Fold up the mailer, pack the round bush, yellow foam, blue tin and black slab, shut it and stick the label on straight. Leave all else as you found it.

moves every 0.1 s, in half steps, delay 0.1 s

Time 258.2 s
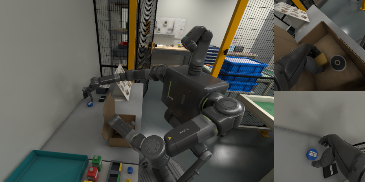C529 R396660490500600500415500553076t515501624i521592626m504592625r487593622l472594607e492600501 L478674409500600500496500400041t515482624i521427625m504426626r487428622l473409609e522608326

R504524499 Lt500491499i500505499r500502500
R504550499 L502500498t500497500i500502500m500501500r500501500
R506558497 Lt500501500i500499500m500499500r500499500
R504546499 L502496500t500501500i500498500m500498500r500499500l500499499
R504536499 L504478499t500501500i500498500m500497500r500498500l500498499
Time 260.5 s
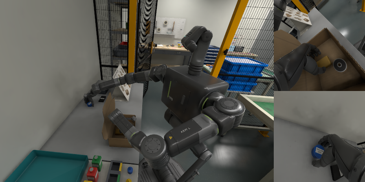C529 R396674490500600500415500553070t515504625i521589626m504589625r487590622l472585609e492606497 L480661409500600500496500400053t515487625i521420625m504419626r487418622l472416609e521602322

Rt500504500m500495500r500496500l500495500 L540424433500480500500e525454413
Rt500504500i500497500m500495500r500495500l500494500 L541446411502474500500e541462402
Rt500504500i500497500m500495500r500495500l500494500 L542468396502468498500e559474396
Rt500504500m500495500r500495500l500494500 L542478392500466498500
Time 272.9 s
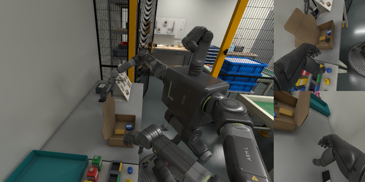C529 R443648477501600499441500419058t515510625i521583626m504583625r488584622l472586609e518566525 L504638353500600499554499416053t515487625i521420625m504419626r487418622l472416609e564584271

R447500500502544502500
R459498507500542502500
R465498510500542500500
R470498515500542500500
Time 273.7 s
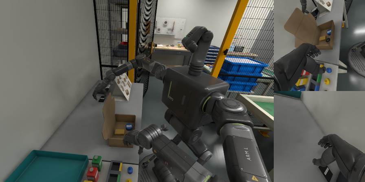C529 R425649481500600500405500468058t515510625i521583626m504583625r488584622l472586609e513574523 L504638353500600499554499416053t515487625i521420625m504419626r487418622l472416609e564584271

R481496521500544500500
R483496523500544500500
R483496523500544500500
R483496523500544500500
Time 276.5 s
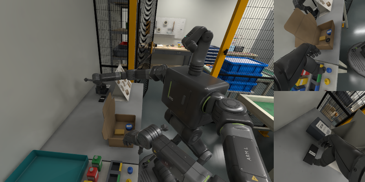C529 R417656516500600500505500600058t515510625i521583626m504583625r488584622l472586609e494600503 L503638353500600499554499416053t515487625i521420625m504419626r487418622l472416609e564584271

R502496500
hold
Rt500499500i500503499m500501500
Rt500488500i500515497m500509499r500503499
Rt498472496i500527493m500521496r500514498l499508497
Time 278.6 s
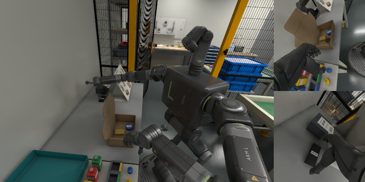C529 R418665518500600500507500600096t515480619i521611620m504614620r487615617l471611597e494604501 L504638353500600500554500416053t515487625i521420625m504419626r487418622l472416609e564584271

R502536498t500497499i500505498m500502499
R502532500
R502524500t500499500
hold
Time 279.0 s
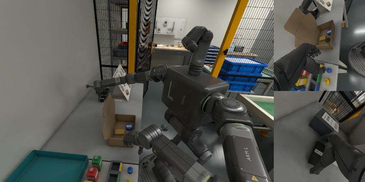C529 R418674518500600500507500600096t515480619i521614620m504614620r488615617l471611597e493608498 L503638353500600500554500416053t515487625i521420625m504419626r487418622l472416609e564584271

hold
hold
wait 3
R504496499
hold
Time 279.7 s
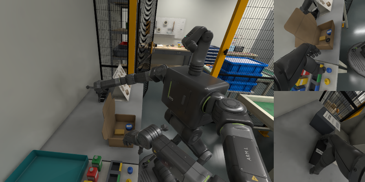C529 R418675518500600500507500600096t515480619i521614620m504614620r488615617l471611597e493608498 L503638353500600500554499416053t515487625i521420625m504419626r487418622l472416609e564584271

hold
hold
Rt500503502i500497502m500498502r500497502l500496503
Rt500505503i500495503m500496503r500495503l500494504
Rt500506503i500494503m500495503r500494503l500495504
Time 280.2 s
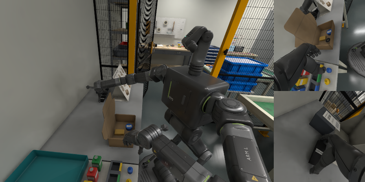C529 R418675518500600500507500600096t515482620i521612621m504613622r488612619l471608599e494608498 L503638353500600500554499416053t515487625i521420625m504419626r487418622l472416609e564584271

R502496498t500506503i500494503m500494503r500494503l501495503
Ri500495502m500495502r500495502l501497502
Rt500504502i500496502m500495502r500495501l500497502
Rt500505501i500497501m500495500r500495500l500499501
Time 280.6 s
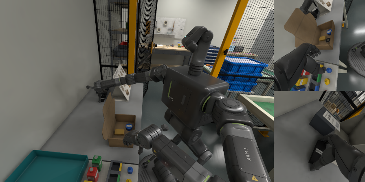C529 R418675518500600500507500600096t515488623i521605624m504606625r488605622l472604602e494608498 L504638353500600500554499416053t515487625i521420625m504419626r487418622l472416609e564584271

Rt500504501r500495500
Rt500498499i500502499m500495500r500495500l500498501
Rt500505501i500497501m500499500r500499500l500496502
Rt500516504i500491503m500496501r500498500l500495503
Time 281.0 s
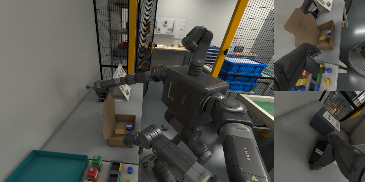C529 R418675518500600500507500600096t515488623i521605624m504602625r488601621l472602604e494608498 L503638353500600500554499416053t515487625i521420625m504419626r487418622l472416609e564584271

Rt500528504i500485504m500494501r500496501
Rt501535503i500482503m500490501r500494501
hold
hold
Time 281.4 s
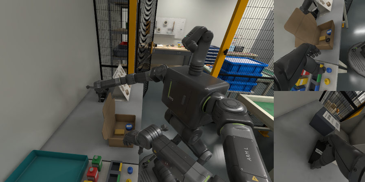C529 R418675518500600500507500600095t515492624i521602625m504602625r487602621l472596607e494608498 L504638353500600500554500416053t515487625i521420625m504419626r487418622l472416609e564584271

Rt500533502
R502496500
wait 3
R502472500
R502448498502498500500
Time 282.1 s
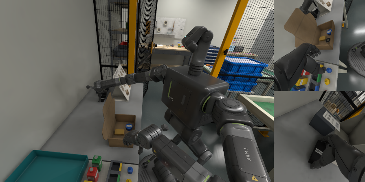C529 R418674518500600500507500600095t516492624i521602625m504602625r487602621l472596607e494608499 L503638353500600500554499416053t515487625i521420625m504419626r487418622l472416609e564584271

R499430492500488500500e509466531
R498436484500476500500
R497450478500466500500
R498468476500462498500
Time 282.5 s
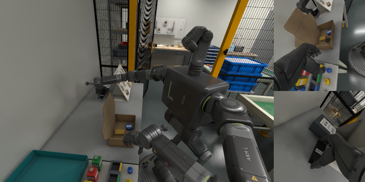C529 R417662516500600500494500600095t516492624i521602625m504602625r487602621l472596607e496602505 L504638353500600500554500416053t515487625i521420625m504419626r487418622l472416609e564584271

R496478474500460498500
R497482478500462500500
R498486484500474502500t498532502r501493501
hold
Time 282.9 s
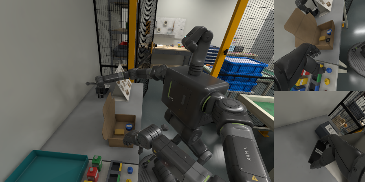C529 R416659512500600500470500595095t516492624i521602625m504602625r487602621l472596607e500599509 L503638353500600500554499416053t515487625i521420625m504419626r487418622l472416609e564584271

hold
hold
R500492488500484500500
R500488474500468500500
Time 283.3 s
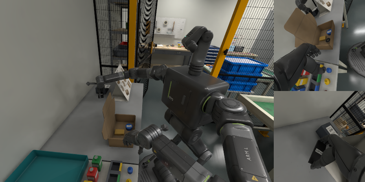C529 R416659511500600500467500594095t515492624i521602625m504602625r488602621l472596607e500598510 L503638353500600500554499416053t515487625i521420625m504419626r487418622l472416609e564584271

R503484465500458500500
R503484467500456500500
R503482467500456500500
R503484467498456500500
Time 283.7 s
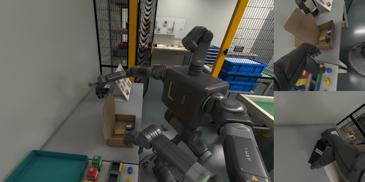C529 R416657505500600500441500581095t515492624i521602625m504602625r488602621l472596607e504594514 L504638353500600500554500416053t515487625i521420625m504419626r487418622l472416609e564584271

R503484467500458500500
R503486467500458500500
R503484467500456500500
R505486469500456500500
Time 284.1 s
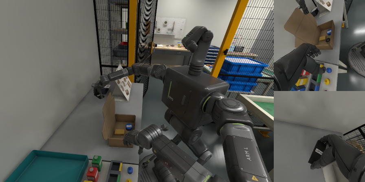C529 R416655499500600500423500564095t515492624i521602625m504602625r488602621l472596607e506591516 L504638353500600500554499416053t515487625i521420625m504419626r487418622l472416609e564584271

R509486468498456500500
R509488470498458500500
R512488472500458500500
R514490474500456500500
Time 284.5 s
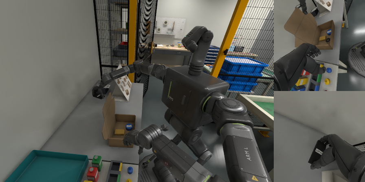C529 R418652493500600500406500535095t515492624i521602625m504602625r488602621l472596607e509584520 L504638353500600500554499416053t515487625i521420625m504419626r487418622l472416609e564584271

R514490474500456500500
R516490475500456500500t500532502i499483503
R516490473500458500500
R517492477500458500500
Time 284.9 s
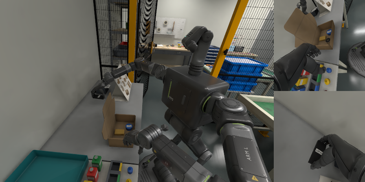C529 R420651489500600500400500510095t515492624i521602625m504602625r488602621l472596607e511580521 L504638353500600499554499416053t515487625i521420625m504419626r487418622l472416609e564584271

R519494477498458500500
R521494477498458500500
R521492477500458500500
R523492478500456500500
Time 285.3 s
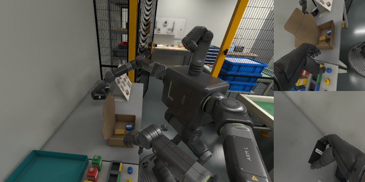C529 R424650484500600500402500481095t515492624i520602625m504602625r488602621l472596607e513576523 L504638353500600499554499416053t515487625i521420625m504419626r487418622l472416609e564584271

R523494480500456500500
R525494480500456500500
R529494481500458500500
R532492483500456500500
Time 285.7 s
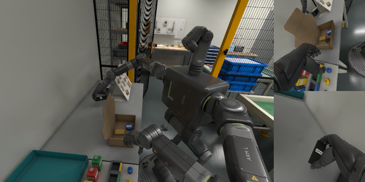C529 R428650480500600500411500454095t515492624i520602625m504602625r488602621l472596607e514573523 L504638353500600499554499416053t515487625i521420625m504419626r487418622l472416609e564584271

R539492488500456500500
R545492491500456500500
R554492496500456500500
R561492501500456500500
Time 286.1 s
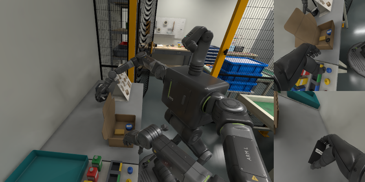C529 R437649478500600500431500428095t515492624i520602625m504602625r488602621l472596607e516567524 L504638353500600499554499416053t515487625i521420625m504419626r487418622l472416609e564584271

R572490507500456500500
R583490511500456500500
R589488512500456500500
R593490512500456498500
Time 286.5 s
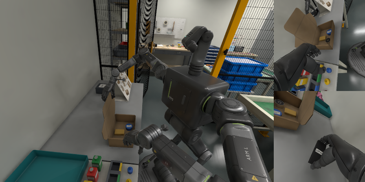C529 R450647480499600500451500413095t515492624i520602625m504602625r488602621l472596607e520561525 L504638353500600500554500416053t515487625i521420625m504419626r487418622l472416609e564584271

R592492506500456498500
R593494500500456498500
R593494485500456500500
R592496469500456500500
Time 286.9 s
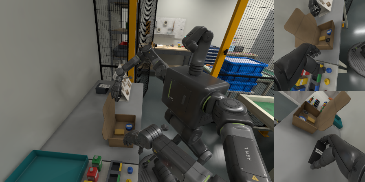C529 R467646481500600500479499402095t515492624i520602625m504602625r488602621l472596607e528554526 L504638353500600499554500416053t515487625i521420625m504419626r487418622l472416609e564584271

R588496444502458498500
R583496420502462498500t500531502r500492502
R565498399500472498500
R547500385500484500500
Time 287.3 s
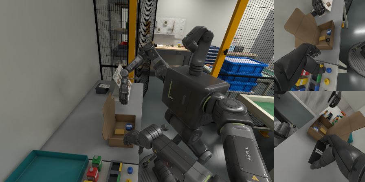C529 R484646470500600500505500400095t515492624i520602625m504602625r487601622l472596607e531550526 L504638353500600499554499416053t515487625i521420625m504419626r487418622l472416609e564584271

R525500377500496500500r500494501
R511498375500504500500
R504498372498508498500
R502500370498510498500
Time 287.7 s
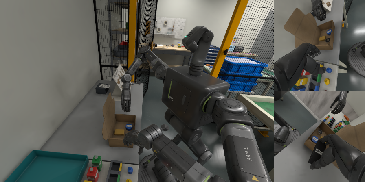C529 R489646444500600501508501400095t515492624i520602625m504602625r487601622l472596607e519561525 L504638353500600499554499416053t515487625i521420625m504419626r487418622l472416609e564584271

R500500370498512500500
R498500371498514502500
R496498373498514502500
R497498379500512502500
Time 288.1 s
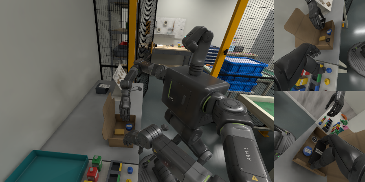C529 R489647419500600500500500400095t515492624i520602625m504602625r487601622l472596607e507592517 L504638353500600499554499416053t515487625i521420625m504419626r487418622l472416609e563584271

R499496417500508500500
hold
R501498496
hold
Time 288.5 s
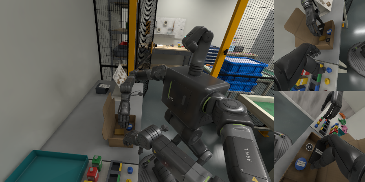C529 R488647409500600500496500400095t515492624i520602625m504602625r487601622l472596607e502604509 L503638352500600500554500416053t515487625i521420625m504419626r487418622l472416609e564584271

hold
Rt498531502i500483503r501494501
hold
R500502500
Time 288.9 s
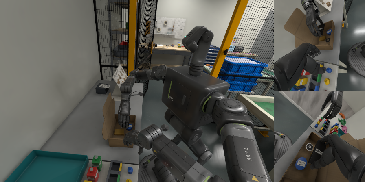C529 R488647409500600500496500400095t515492624i520602625m504602625r487601622l472596607e502604509 L504638353500600500554500416053t515487625i521420625m504419626r487418622l472416609e564584271

hold
hold
hold
R477510497
R455526499
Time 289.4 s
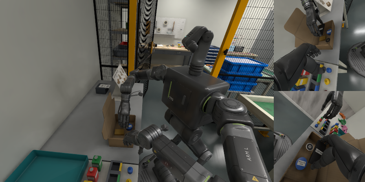C529 R488647409500600500496500400095t515492624i520602625m504602625r487601622l472596607e502604509 L504638353500600500554500416053t515487625i521420625m504419626r487418622l472416609e564584271

R447542498
R459552498
R478564499
R492568501
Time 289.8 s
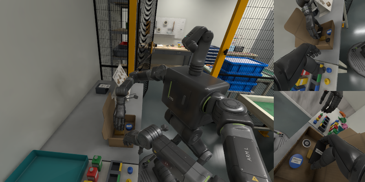C529 R480655409501600500496500400095t514491624i520602625m504602625r487601622l472596607e502607507 L504638353500600500554500416053t515487625i521420625m504419626r487418622l472416609e564584271

R502558500
R502540500
R502530500
R502524498
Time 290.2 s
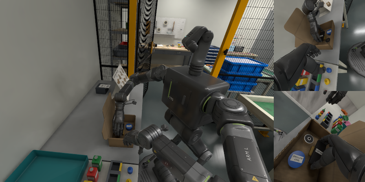C529 R479667409501600500496500400095t514491624i520602625m504602625r487601622l472596607e504612505 L504638353500600500554500416053t515487625i521420625m504419626r487418622l472416609e564584271

R502516500
hold
Rt500532503i500484503
hold
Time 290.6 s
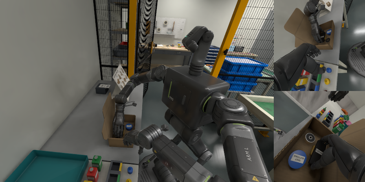C529 R479669409500600500496500400095t514491624i520601625m504601625r487601622l472596607e504612505 L504638353500600500554500416053t515487625i521420625m504419626r487418622l472416609e564584271

hold
Rt500516503i500492502m500496501r500497501l500501500
Rt500501500i499500500m500500501r500501500l500501500
Rt500499500i500501500m500501500
Rt500499500i500501500m500501500r500502500l500501499
Rt500499500i500501500m500502500r500502500l500503499
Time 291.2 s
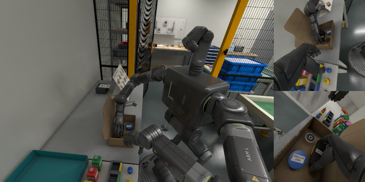C529 R479669409500600500496500400096t514488623i520604625m504603626r487603622l472596607e504612505 L504638353500600500554500416053t515487625i521420625m504419626r487418622l472416609e564584271

Rt500499500i500501500m500503500r500503500l500504498
Rt501495498i500505497m500507498r500506498l499509495
Rt501495497i501506497m500505498l499510494
Rt501497499i501504498
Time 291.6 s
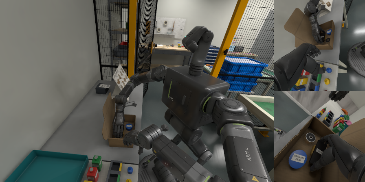C529 R479670409500600500496500400096t515485622i520607623m504608625r487608621l473599605e504613505 L504638353500600500554500416053t515487625i521420625m504419626r487418622l472416609e564584271

Rt500500499
Rt501501501i500499501l499506496
Rt500501500l499506496
Rl499504498
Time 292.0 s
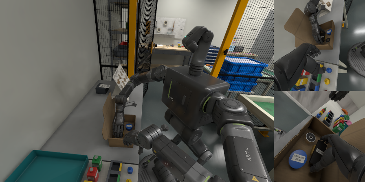C529 R479670409500600500496500400096t516484621i521610622m504609624r487610620l472604602e504613505 L504638353500600500554500416053t515487625i521420625m504419626r487418622l472416609e564584271

Ri500499500l499504498
hold
Rl500500499
Rl500501499
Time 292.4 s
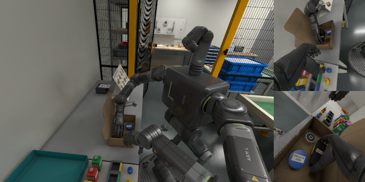C529 R479670409500600500496500400096t515484621i521608623m504609624r487610620l472607600e504613505 L504638353500600500554500416053t515487625i521420625m504419626r487418622l472416609e564584271

R500496498 L503496493
R500482498l499504498 L512484462
R502462498 L523470428
R506438499l500502498 L531462404
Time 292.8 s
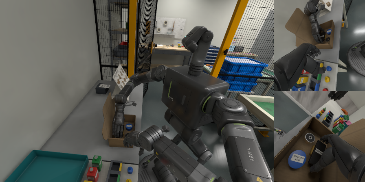C529 R479667409500600500496500400096t515484621i521609623m504609624r487610620l471608600e503612505 L505636346500600499554499416053t515487625i521420625m504419626r487418622l472416609e570583269

R510422498l500499500 L535460399
R512410498 L535460399
R510412500 L533460402
R506442501 L531460402
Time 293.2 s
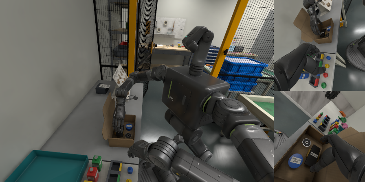C529 R480653409500600500496500400096t515484621i521609623m504609624r487610620l472607600e502607507 L511629329500600500554500416053t515487625i521420625m504419626r487418622l472416609e584580265

R502474502 L530464408
L519474438
L508488472500500500500
hold
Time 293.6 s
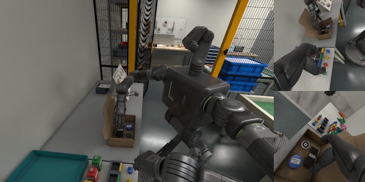C529 R481648409500600500496500400096t515484621i521609623m504609624r487610620l472607600e501605507 L516623314500600500554500416053t515487625i521420625m504419626r487418622l472416609e598577265

L498500502
hold
hold
hold
L498500502
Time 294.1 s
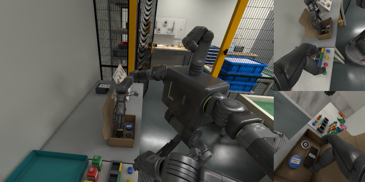C529 R481648409500600500496500400096t515484621i521609623m504609624r487610620l472607600e501605507 L516623314500600500554500416053t515487625i521420625m504419626r487418622l472416609e598577265

Le496494501
hold
hold
hold
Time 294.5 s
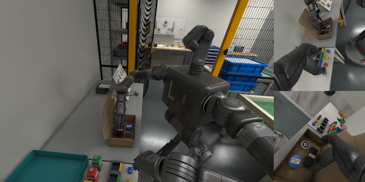C529 R481648409500600500496500400096t515484621i521609623m504609624r487610620l472607600e501604507 L516623315500600500554500416053t515487625i521420625m504419626r487418622l472416609e598576265

hold
B497500496
B489498485
B477497469
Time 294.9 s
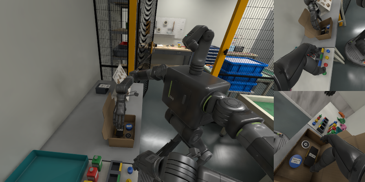C529 R482648411501600500495500400096t515484621i521609623m504609624r487610620l472607600e504604509 L515624316500600500553500415053t515487625i521420625m504419626r487418622l472416609e597576266

B466496454
B456496441
B449495433
B445495428
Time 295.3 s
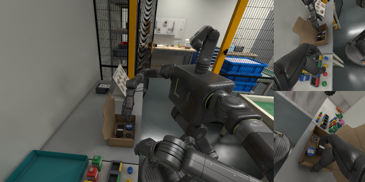C529 R497648430500600500482500402096t515484621i521609623m504609624r487610620l472607600e527604522 L518624332500600500541500409053t515487625i521420625m504419626r487418622l472416609e594576269

B446495428
B449496431
B455496439
R495500496 B463496450
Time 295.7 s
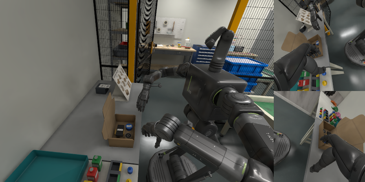C529 R529648457500600499460499408096t515484621i521609623m504609624r487610620l472607600e583604541 L527623357499600500520500402053t515487625i521420625m504419626r487418622l472416609e585576280

B474497465
B486498482
hold
hold
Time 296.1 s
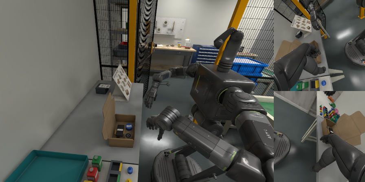C529 R539648464500600499454499411096t515484621i521609623m504609624r487610620l472607600e598604544 L531623364499600500513500401053t515487625i521420625m504419626r487418622l472416609e583576284

hold
hold
hold
hold
